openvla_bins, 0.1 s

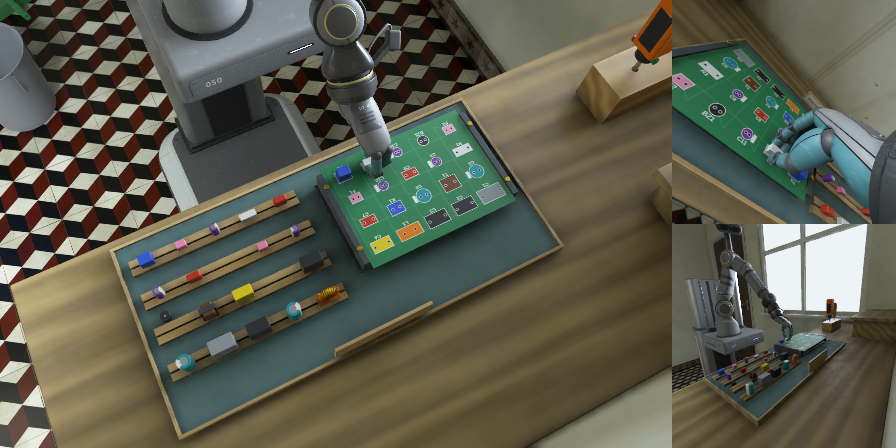R 51 -93 839, 0 38 92, 36 86 -35, 6, tips 13 29 104, 20 47 106, 5 48 105. Base. Camera 796, 1 -38 -92

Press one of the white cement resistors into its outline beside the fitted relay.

128 128 128 128 128 128 0 128 128 128 128 128 128 128 128 128 128 128 128
